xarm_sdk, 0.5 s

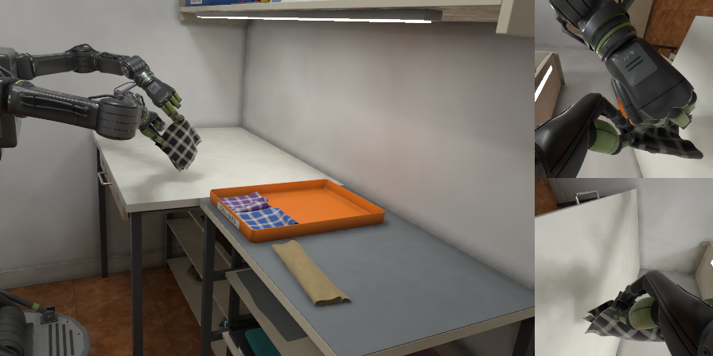R 520 33 938, 72 1 -69, -1 100 0, 0, tips 15 37 126, 24 53 126, 9 52 128, -10 43 56, -22 42 51. L 566 31 1022, 69 -1 -72, 1 100 -1, 0, tips 16 -35 125, 23 -49 125, 8 -50 126, -10 -43 56, -22 -42 51. Base. Camera 190 -1460 1318, 42 86 -30, 91 -42 7
right.set_servo_cartesian([520.0, 33.1, 938.3, -179.9, 46.2, -179.3])
right.set_gripper_position(0)
right.move_thumb(15.4, 37.2, 125.8)
right.move_index(24.1, 52.7, 125.9)
right.move_middle(9.1, 51.8, 127.6)
right.move_ring(-9.9, 42.8, 55.5)
right.move_little(-21.9, 41.7, 50.8)
left.set_servo_cartesian([566.1, 31.4, 1021.7, -179.4, 43.7, 179.9])
left.set_gripper_position(0)
left.move_thumb(15.7, -34.6, 125.5)
left.move_index(23.4, -49.3, 125.4)
left.move_middle(8.4, -49.8, 125.6)
left.move_ring(-10.4, -42.6, 55.9)
left.move_little(-21.9, -41.8, 50.7)
base.move(0.0, 0.0, 0.0)

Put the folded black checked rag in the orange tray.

right.set_servo_cartesian([494.6, 29.7, 952.5, -180.1, 26.0, -179.7])
right.move_thumb(17.3, 63.2, 115.6)
right.move_index(20.9, 41.1, 121.1)
right.move_middle(4.6, 37.8, 119.6)
right.move_ring(-10.1, 42.8, 55.5)
right.move_little(-21.3, 41.2, 51.2)
left.set_servo_cartesian([567.1, 29.4, 1011.1, -179.7, 23.5, 179.8])
left.move_thumb(17.5, -60.6, 115.5)
left.move_index(20.2, -38.0, 120.7)
left.move_middle(5.5, -39.5, 120.0)
left.move_ring(-10.6, -42.2, 56.1)
left.move_little(-21.4, -41.6, 50.9)
